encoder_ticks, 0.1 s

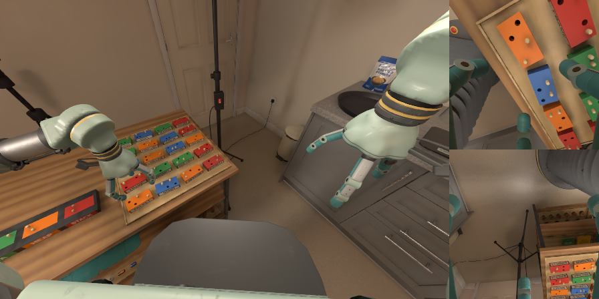R joints 106 56 -69 134 -111 137 122, 313 -249 294, 0 0 -100, 0 100 0, 142, tips 0 -82 147, 71 41 147, -71 41 147. L joints 78 69 -74 133 -130 119 64, 353 315 133, 0 0 -100, 75 66 0, 86, tips 0 51 147, 44 -25 146, -44 -26 147. Torso joints 339. Base. Head 3 46. Camera 106 3 574, 69 3 -73, 5 -100 0
3253,2689,1261,3569,790,3603,3439,142,0,-82,147,71,41,147,-71,41,147,2936,2832,1211,3558,564,3407,2776,86,0,51,147,44,-25,146,-44,-26,147,339,0,0,2048,2079,2576

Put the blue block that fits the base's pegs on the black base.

3253,2688,1261,3569,790,3604,3439,142,0,-82,147,71,41,147,-71,41,147,2935,2832,1211,3558,564,3406,2776,86,0,52,147,45,-25,146,-44,-26,147,339,2,-2,1994,2079,2576
